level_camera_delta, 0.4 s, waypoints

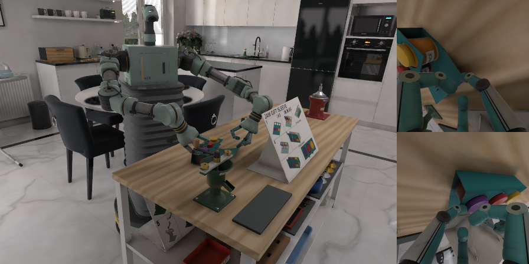R 21 496 1059, 52 81 27, 49 -55 68, 10, tips 0 1 147, 16 10 108, -17 10 108. L 216 530 1215, -45 88 -13, 63 42 66, 9, tips 0 0 147, 16 -10 108, -16 -10 109. Base. Camera 566, 1 36 93, 100 -3 0

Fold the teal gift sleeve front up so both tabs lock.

R500513502501501501515t500474509i500500500m500500500 L495496496499502501507t500488493i499501500m501500500 B500500500
